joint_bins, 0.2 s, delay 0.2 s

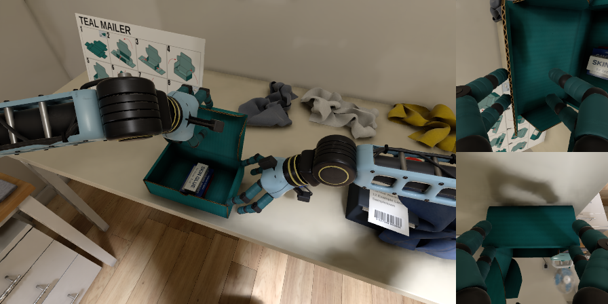R joints 77 55 -95 125 77 -38 -93, 414 -26 844, 20 66 -73, -96 30 0, 95, tips 18 -56 131, 19 56 131, -19 57 131, -19 -56 131. L joints 86 49 -80 131 49 -77 68, 496 81 980, 71 -21 -67, -64 20 -74, 46, tips 19 27 131, 19 -35 130, -19 -34 130, -19 26 131. Torso joints 611. Base. Head 2 50. Camera 128 2 1307, 64 2 -77, 4 -100 0

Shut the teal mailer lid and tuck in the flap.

128 128 128 128 128 128 128 218 128 128 128 128 128 128 128 128 128 128 128 128 141 97 132 68 159 107 99 93 128 128 128 128 128 128 128 129 128 128 128 128 128 128 128 128 128 128
